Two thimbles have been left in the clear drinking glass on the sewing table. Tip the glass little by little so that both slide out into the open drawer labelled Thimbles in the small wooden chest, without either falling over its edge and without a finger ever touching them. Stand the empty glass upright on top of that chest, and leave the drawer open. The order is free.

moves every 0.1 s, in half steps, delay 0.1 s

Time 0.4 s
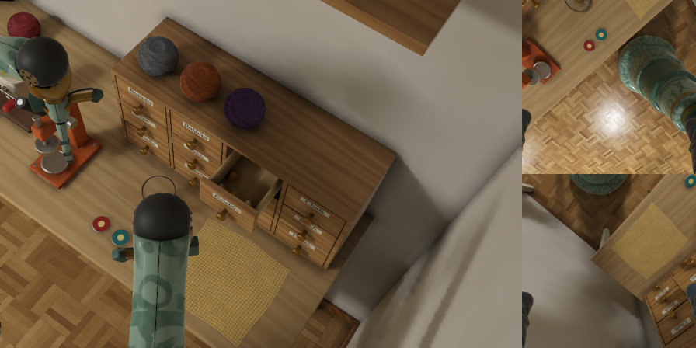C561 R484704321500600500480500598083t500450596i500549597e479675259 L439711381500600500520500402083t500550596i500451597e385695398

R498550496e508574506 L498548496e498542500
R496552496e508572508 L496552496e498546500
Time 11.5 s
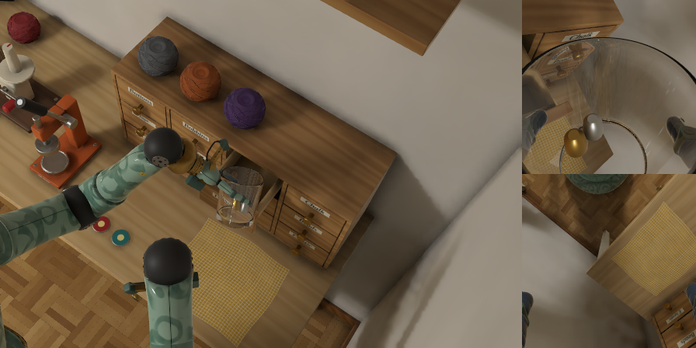C561 R484736321500600500480500598083t500450596i500549597e483719263 L510747377579560483528442424068t500539597i500460597e434766373

L500504506468500507500
L500506508468500507500
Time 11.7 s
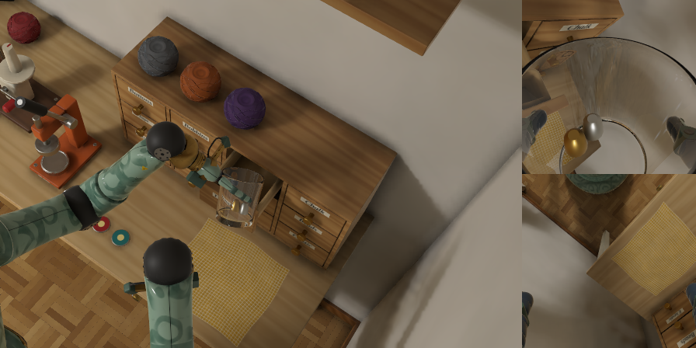C561 R484736321500600500480500598083t500450596i500549597e483719263 L511747378577559476529434431068t500539597i500460597e435766373

L500508508468500507500e514496490
L500508508470500507500e516496490
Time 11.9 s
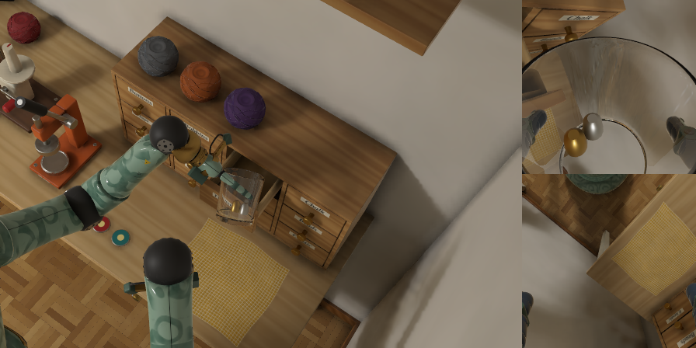C561 R484736321500600500480500598083t500450596i500549597e483719263 L511749379575558469531427440068t500539597i500459597e436766372

L502508510470500507500
L502510512468500507500
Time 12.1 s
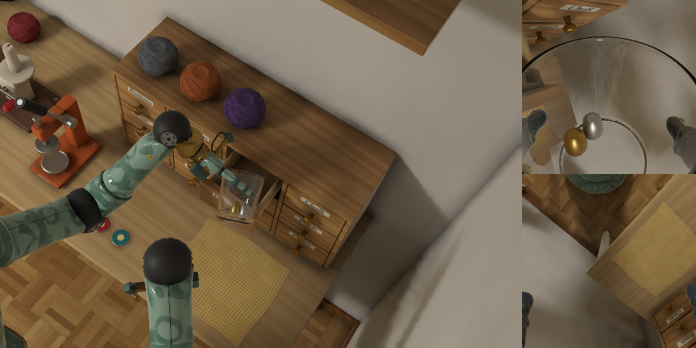C561 R484736321500600500480500598083t500450596i500549597e483719263 L511750380574556463534421448068t500539597i500459597e437766372

L502512512468500507500
L502514514468500509500
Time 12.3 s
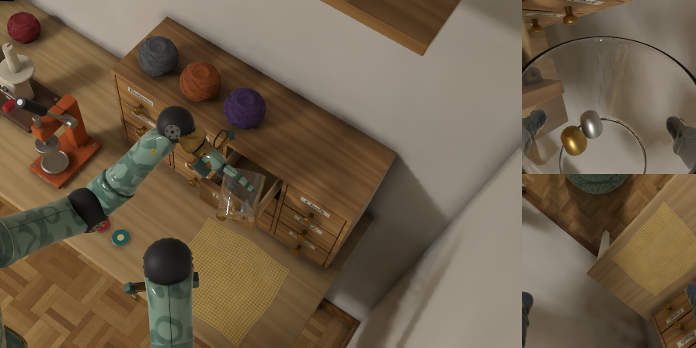C561 R484736321500600500480500598083t500450596i500549597e483719263 L512751381572553456536417458068t500539597i500459597e437765372

L502514514468502509500
L502512514470500507500
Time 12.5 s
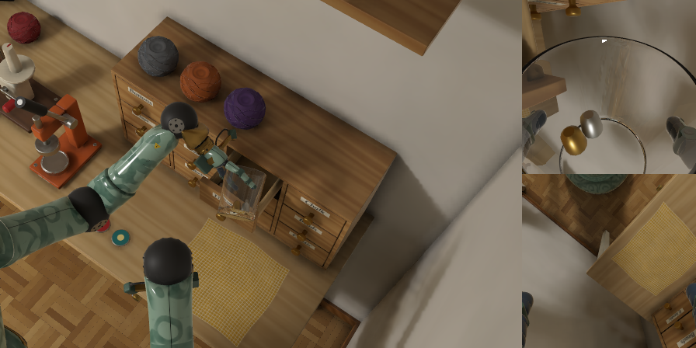C561 R484736321500600500480500598083t500450596i500549597e483719263 L512753383570550449538413468068t500539597i500459597e438764372

L500512512472500507500
L500508512476500505500
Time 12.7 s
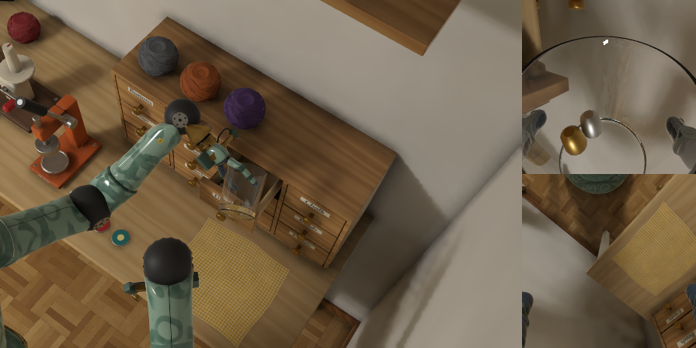C561 R484736321500600500480500598083t500450596i500549597e483719263 L512755385569546444541412477068t500539597i500459597e439763372

L500504508480500503500
L500502504484500504500
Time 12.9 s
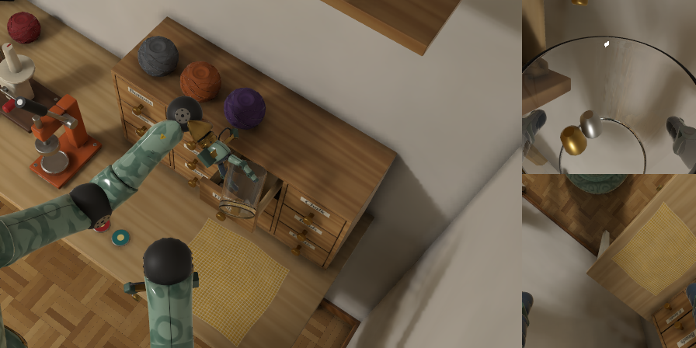C561 R484736321500600500480500598083t500450596i500549597e483719263 L513756386568543441542411484068t500539597i500459597e439762373

L500498502486500504500
L498496504488500504500
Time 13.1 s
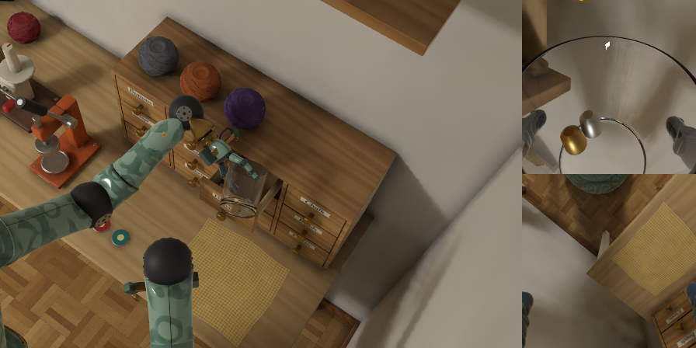C561 R484736321500600500480500598083t500450596i500549597e483719263 L513756387568540438543411489068t500539597i500459597e440761373

L498496502488500504500
L498496500490500502500
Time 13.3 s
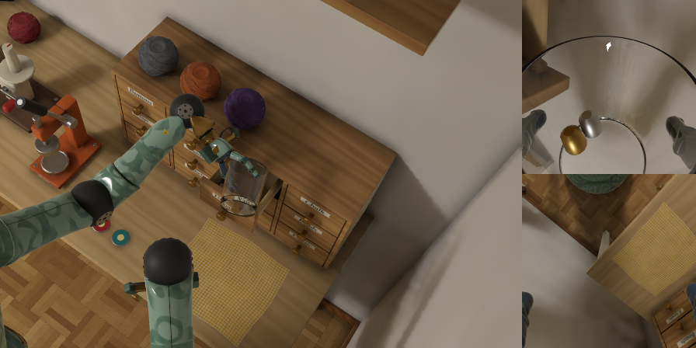C561 R484736321500600500480500598083t500450596i500549597e483719263 L513756387567539437544411493068t500539597i500459597e440760373

L498496500492500502500
L498496500492500502500
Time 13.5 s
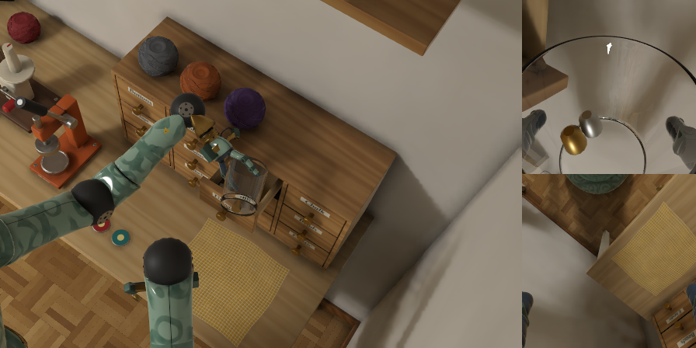C561 R484736321500600500480500598083t500450596i500549597e483719263 L513756387567537436545411495068t500539597i500459597e440760374

L498498500490500502500
L498498500490500502500
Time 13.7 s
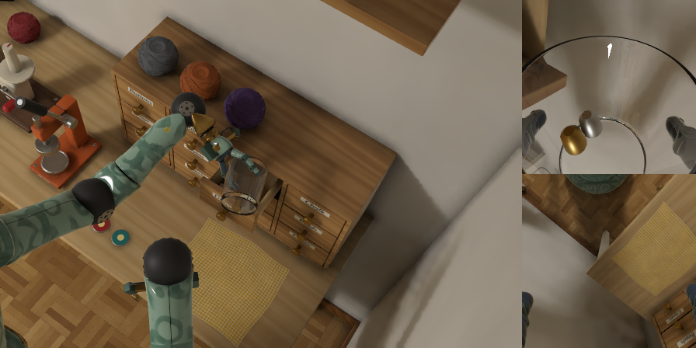C561 R484736321500600500480500598083t500450596i500549597e483719263 L513756388567535434546411499068t500539597i500459597e441759374

L498496500490500504500
L498496502490500504500
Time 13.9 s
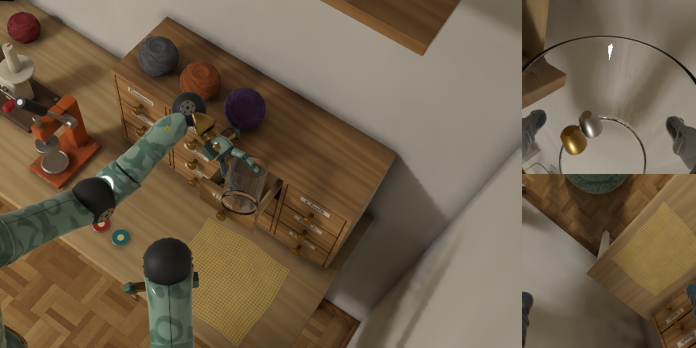C561 R484736321500600500480500598083t500450596i500549597e483719263 L513756388566534433547412502068t500539597i500459597e441759374

L498496502492500502500
L498496500492500502500
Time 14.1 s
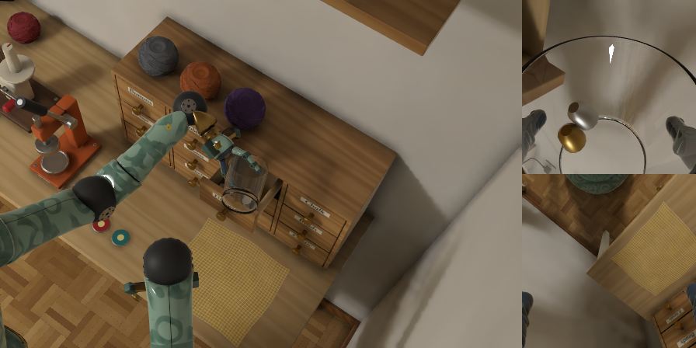C561 R484736321500600500480500598083t500450596i500549597e483719263 L513756389566532432547412505068t500539597i500459597e441758374

L496498500490500502500
L496498500490500502500
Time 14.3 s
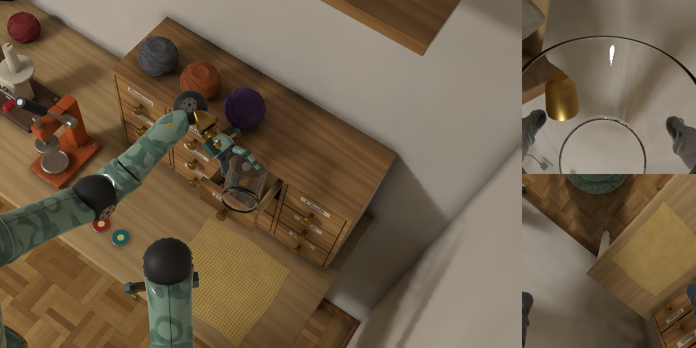C561 R484736321500600500480500598083t500450596i500549597e483719263 L513756389566530431548413508068t500539597i500459597e442757375

L498496500492500502500
L498496500492498502500
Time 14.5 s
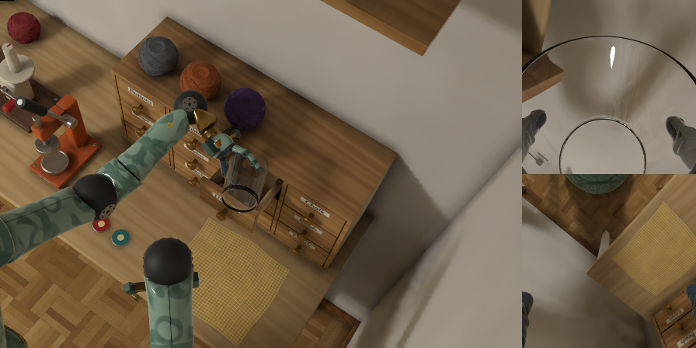C561 R484736321500600500480500598083t500450596i500549597e483719263 L514756389565528430549413510068t500539597i500459597e442757375

L498498500490498502500
L498498500490500502500
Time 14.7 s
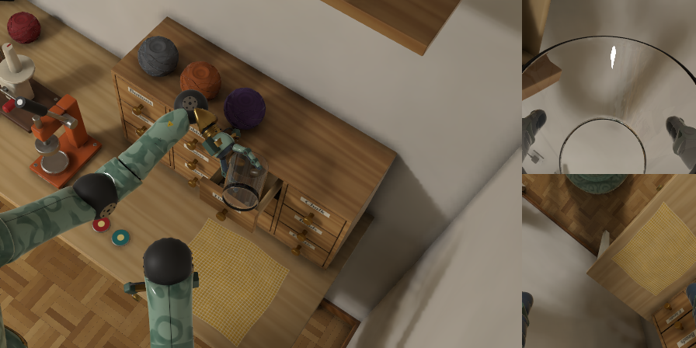C561 R484736321500600500480500598083t500450596i500549597e483719263 L514756390566526429549414514068t500539597i500459597e442756375

L498496500490500502500
L498498500492500502500
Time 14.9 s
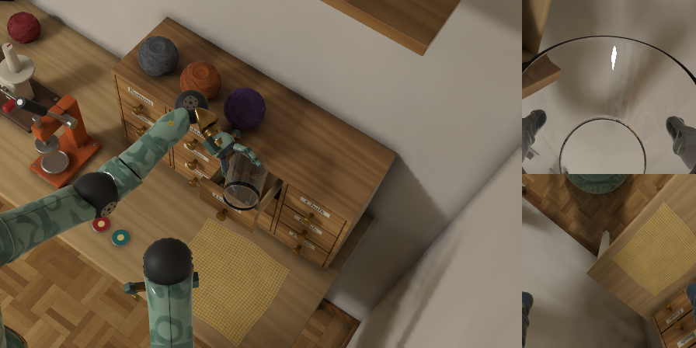C561 R484736321500600500480500598083t500450596i500549597e483719263 L514756390565524428550415517068t500539597i500459597e442755375

L498498498494500502500
L496496496
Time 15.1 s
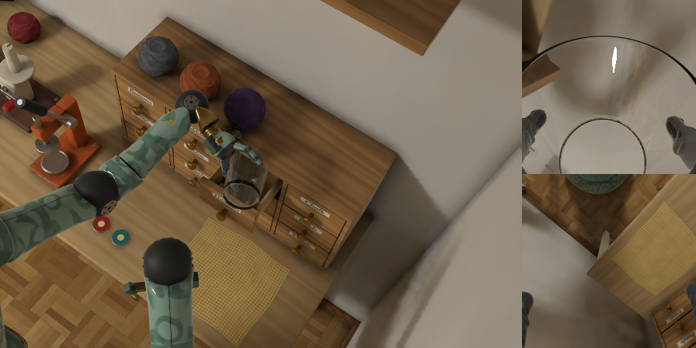C561 R484736321500600500480500598083t500450596i500549597e483719263 L514756391565523428550416519068t500539597i500459597e443755376

hold
L496496496
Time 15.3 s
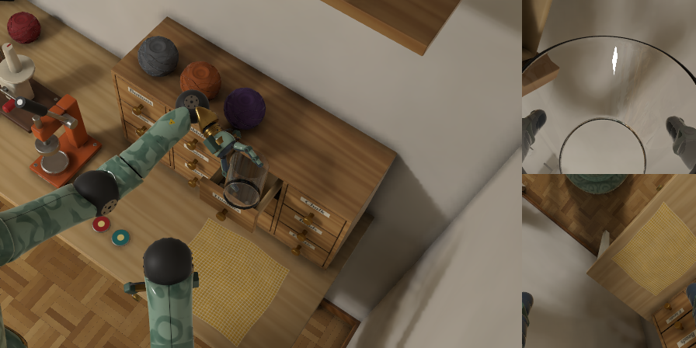C561 R484736321500600500480500598083t500450596i500549597e483719263 L514756390565523428551416519068t500539597i500459597e442755375

hold
hold
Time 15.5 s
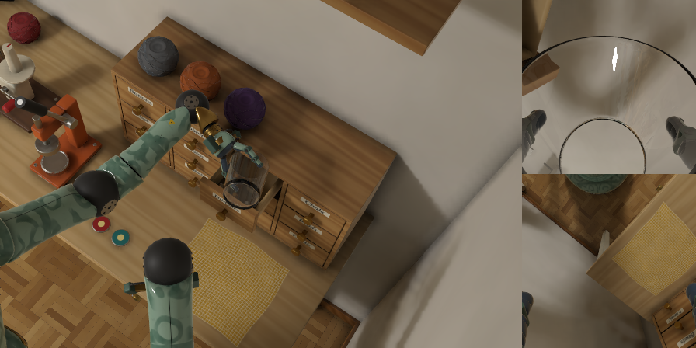C561 R484736321500600500480500598083t500450596i500549597e483719263 L514756391565523428551416519068t500539597i500459597e442755376

hold
hold
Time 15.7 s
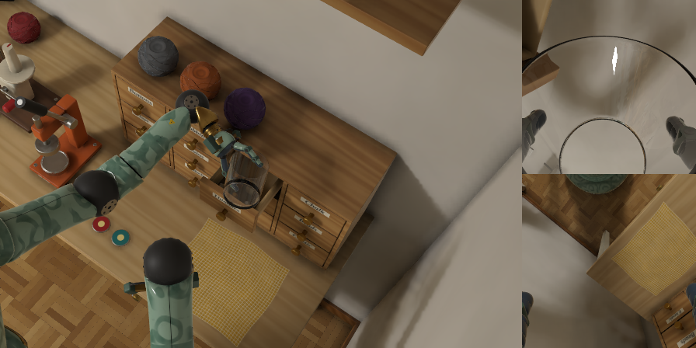C561 R484736321500600500480500598083t500450596i500549597e483719263 L514756391565523428551416519068t500539597i500459597e442755376

hold
hold
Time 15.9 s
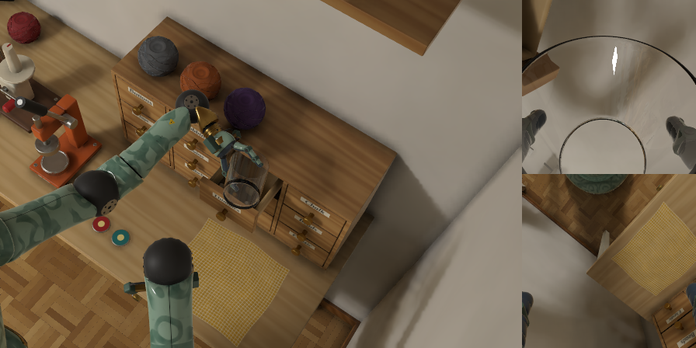C561 R484736321500600500480500598083t500450596i500549597e483719263 L514756391565523428551416519068t500539597i500459597e442755376

L500494500508500498500
L504490504516500496500
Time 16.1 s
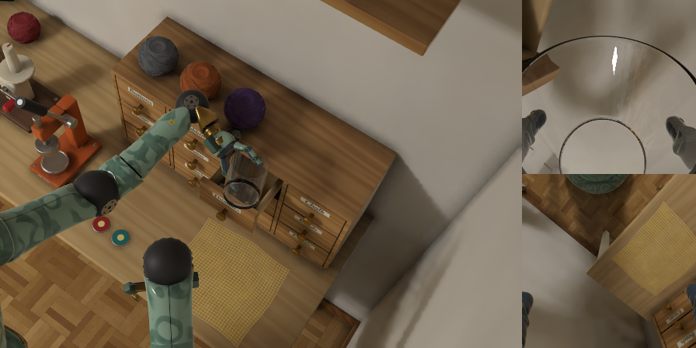C561 R484736321500600500480500598083t500450596i500549597e483719263 L514756391565524428550415517068t500539597i500459597e443754376

L508486506524500495500
L512482508530500493500
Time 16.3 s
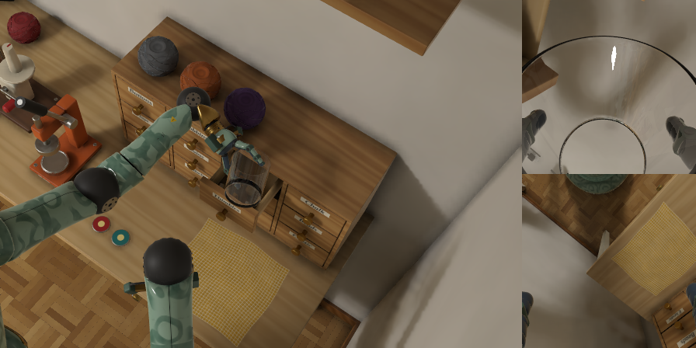C561 R484736321500600500480500598083t500450596i500549597e483719263 L515755392566529431548413510068t500539597i500459597e443752377

L512482512534500491500t500468495i500552485
L512480514536500491500
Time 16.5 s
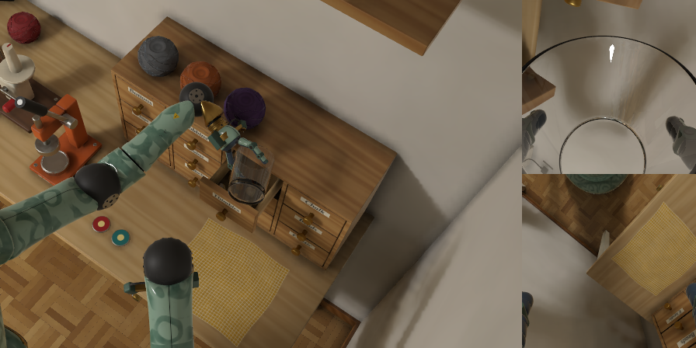C561 R484736321500600500480500598083t500450596i500549597e483719263 L517754394567535435546411499068t500539597i500459597e444749378

L514480512536500491500e516468500
L514480512536500491500
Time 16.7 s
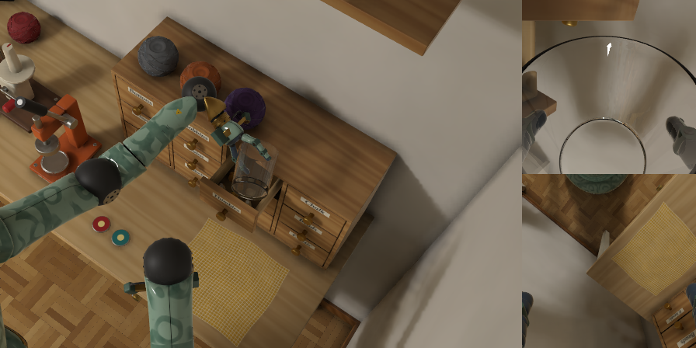C561 R484736321500600500480500598083t500450596i500549597e483719263 L519752396568542440543411486068t500539597i500459597e445746378

L512480512538500491500
L510480512538500491500
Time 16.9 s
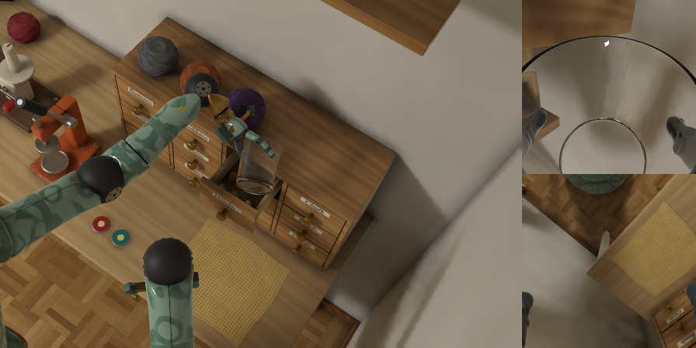C561 R484736321500600500480500598083t500450596i500549597e483719263 L521750398569548446540412474068t500539597i500459597e446744378

L510482512538498491500
L510484512536498493500
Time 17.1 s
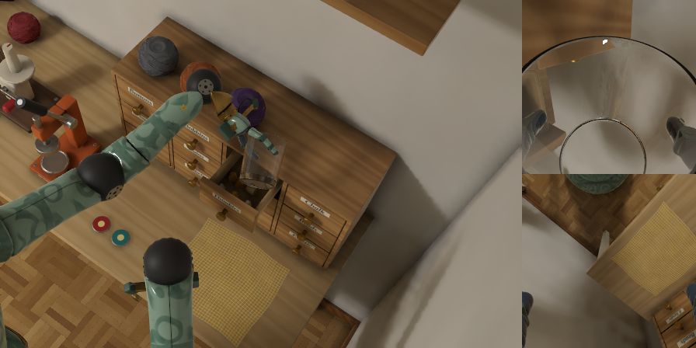C561 R484736321500600500480500598083t500450596i500549597e483719263 L522749400571553454537416461068t500539597i500459597e446743378

L510484512536500493500
L508484512538500491500
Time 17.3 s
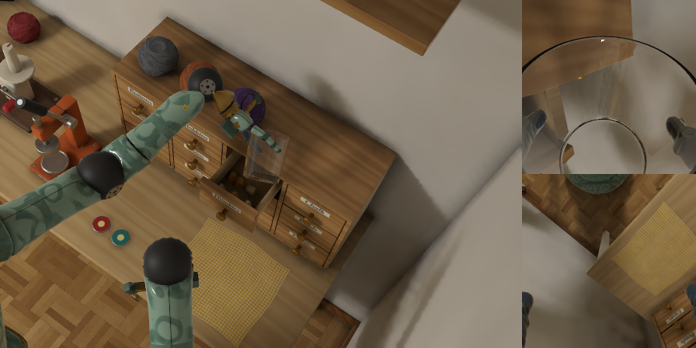C561 R484736321500600500480500598083t500450596i500549597e483719263 L524748402573557461535421450068t500539597i500459597e446742379

L508486512538498491500
L508488512536498491500
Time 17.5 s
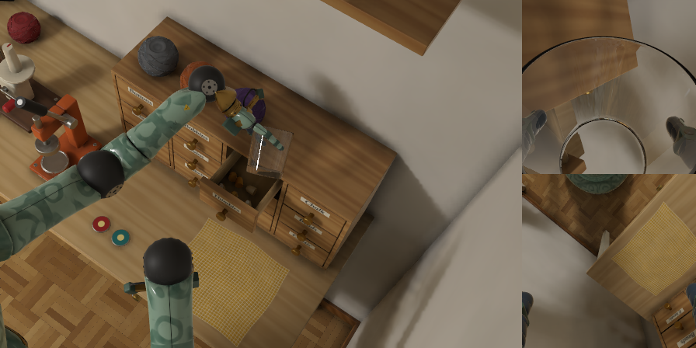C561 R484736321500600500480500598083t500450596i500549597e483719263 L525746404575559470533428439068t500539597i500459597e446742379

L508488512536500491500
L506490512538500491500
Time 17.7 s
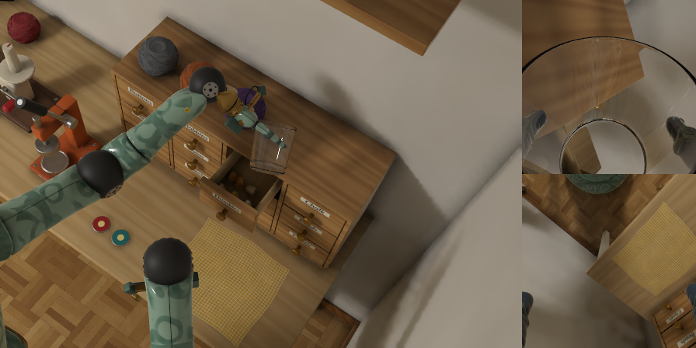C561 R484736321500600500480500598083t500450596i500549597e483719263 L527746406577560478531435430068t500539597i500459597e446742379

L506492510538498491500
L506492510536498491500e502508494
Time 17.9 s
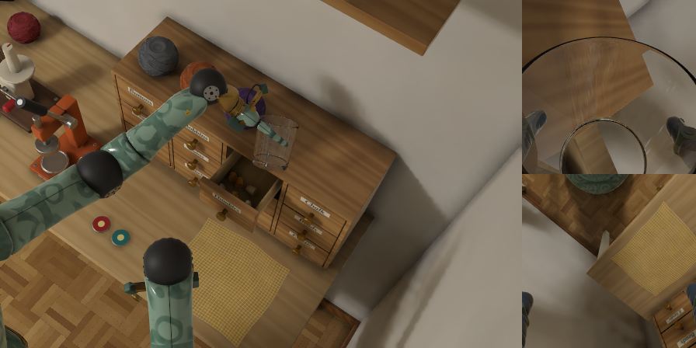C561 R484736321500600500480500598083t500450596i500549597e483719263 L528745407579560487529445422068t500539597i500459597e445743379

L506494510536498491500
L506496510536498491500
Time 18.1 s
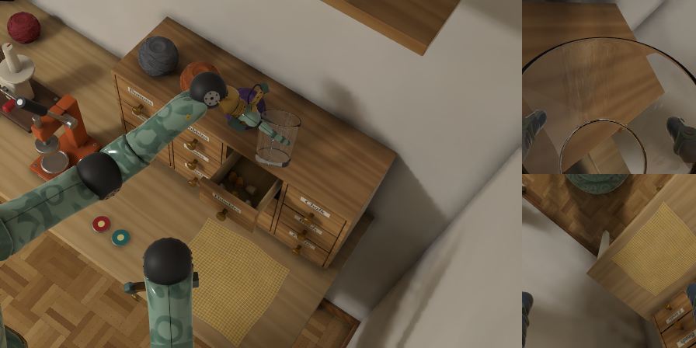C561 R484736321500600500480500598083t500450596i500549597e483719263 L529745409581559496528455415068t500539597i500459597e445745379

L504498510538498491500
L504502508538500491500
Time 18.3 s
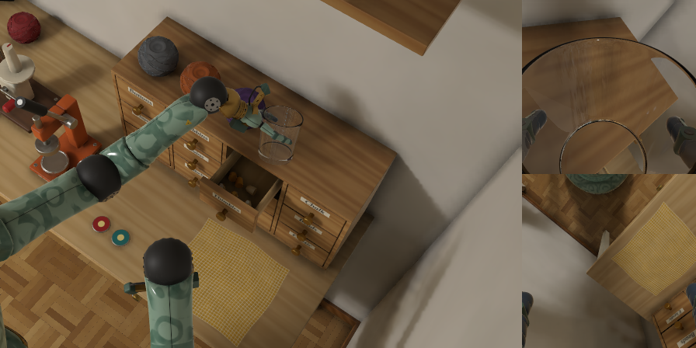C561 R484736321500600500480500598083t500450596i500549597e483719263 L530745411583556504527467410068t500539597i500459597e444746379

L504504508536500491500
L504504508536498491500
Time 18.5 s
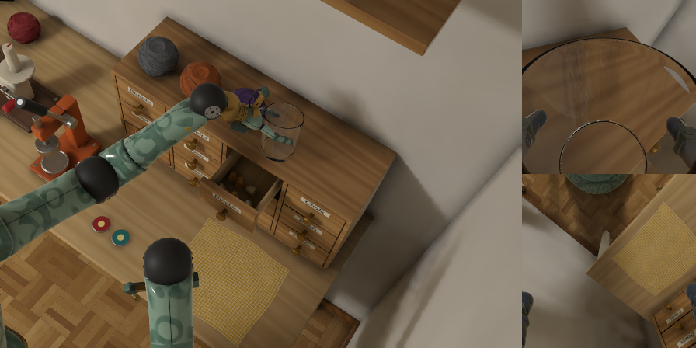C561 R484736321500600500480500598083t500450596i500549597e483719263 L530745412584552512526478406068t500539597i500460597e443748379

L504506504534498491500
L502506504528500491500
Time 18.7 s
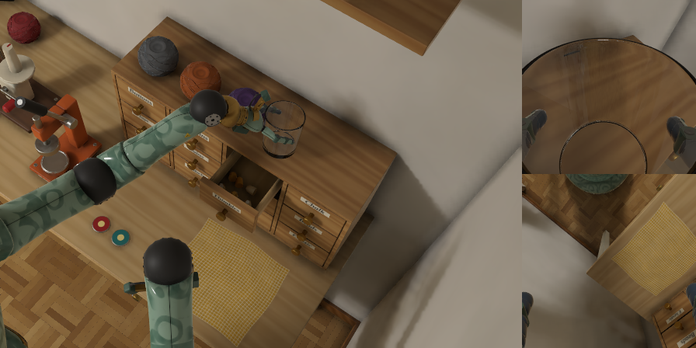C561 R484736321500600500480500598083t500450596i500549597e483719263 L531746413586548519527490404068t500539597i500460597e442751379

L502514506520500495500
L504520508514500496500
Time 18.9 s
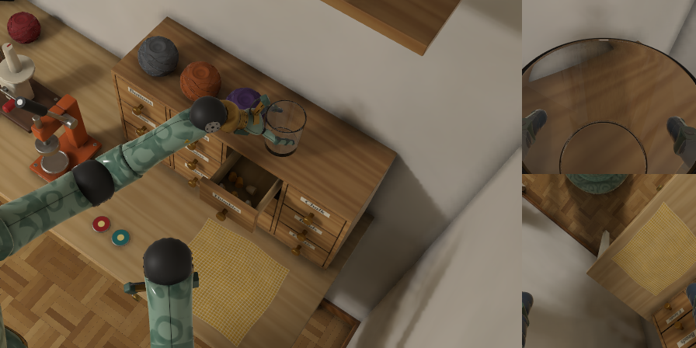C561 R484736321500600500480500598083t500450596i500549597e483719263 L532748414587544522526497404068t500539597i500460597e441752379

L502518504
L498514498
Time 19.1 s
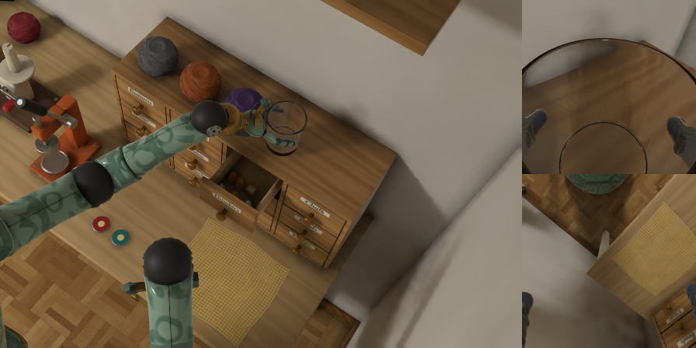C561 R484736321500600500480500598083t500450596i500549597e483719263 L532750415587543524526500404068t500539597i500460597e441753379

L496512496e506506490
L496510496
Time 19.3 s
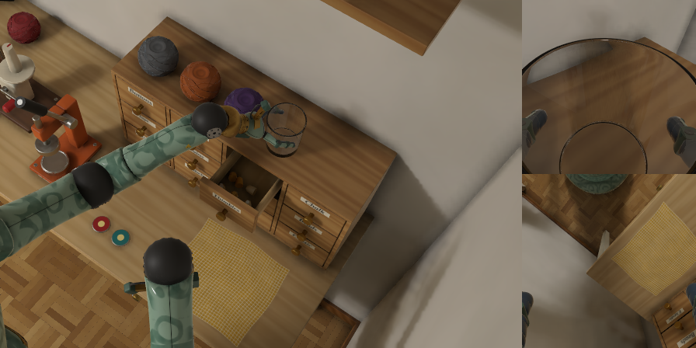C561 R484736321500600500480500598083t500450596i500549597e483719263 L532752415587543524526500404068t500539597i500460597e440754378

L498508496
L498504496
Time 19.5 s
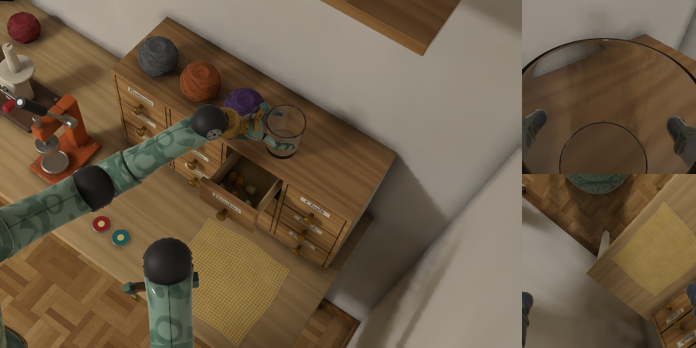C561 R484736321500600500480500598083t500450596i500549597e483719263 L532753415587543524526500404068t500539597i500460597e441754378

L496502496
hold
hold
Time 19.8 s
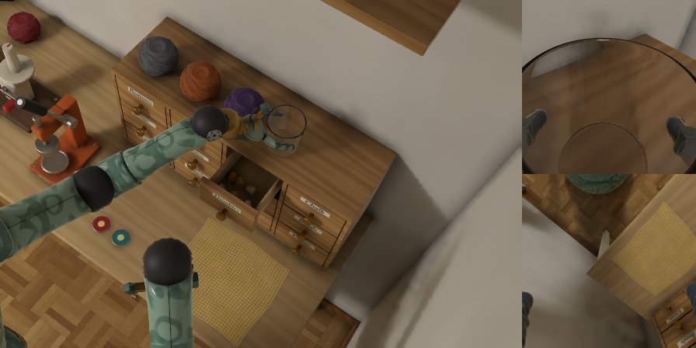C561 R484736321500600500480500598083t500450596i500549597e483719263 L532753415587542524526500404069t500539597i500459597e441754378

Lt500483500i500529498
L498502496t500499500i500500501
Lt500502500i500498500
Lt500504500i500496500
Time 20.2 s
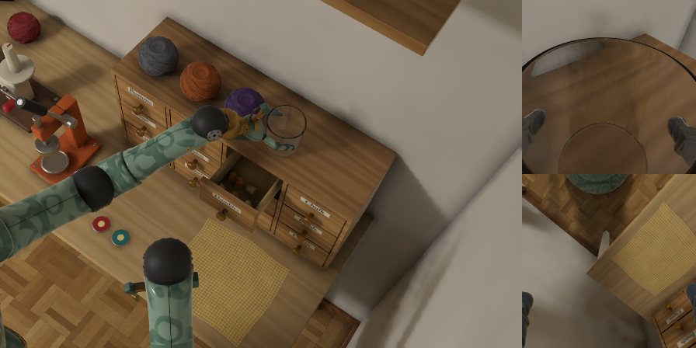C561 R484736321500600500480500598083t500450596i500549597e483719263 L532753415587543524526500404073t500541596i500457597e441754378

Lt500509500i500494500
L496498498t500509500
